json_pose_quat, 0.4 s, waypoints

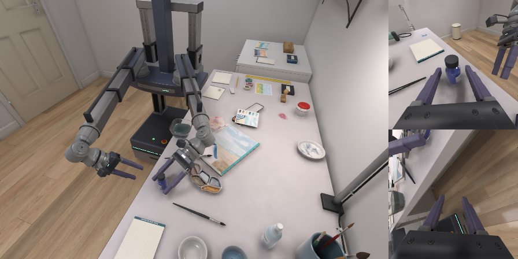R 774 239 697, -36 61 -71, 59 -44 -68, 44. L 826 386 765, 78 -46 -42, -50 -87 1, 60. Camera 1134 611 1363, -70 -23 -67, -32 95 1
{"right": {"position": [0.774, 0.239, 0.697], "rotation": [0.380, -0.848, -0.366, 0.047], "gripper": 0.044}, "left": {"position": [0.826, 0.386, 0.765], "rotation": [0.142, 0.815, -0.217, 0.519], "gripper": 0.060}}

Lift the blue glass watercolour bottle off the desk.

{"left": {"position": [0.826, 0.387, 0.764], "rotation": [0.143, 0.815, -0.216, 0.518], "gripper": 0.014}}
